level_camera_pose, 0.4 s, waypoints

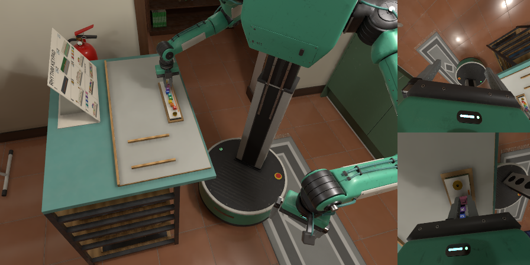R -96 1008 1126, 3 100 2, 96 -4 26, 17. L 312 760 296, 1 100 0, -87 1 48, 110. Base. Camera 1063, 5 78 63, 100 -6 0
R476752532503600502596496526017 L578690324501600500413501548110 B500500500

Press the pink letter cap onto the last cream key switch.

R476754532503600502596496526009 L578690324500600500413500548110
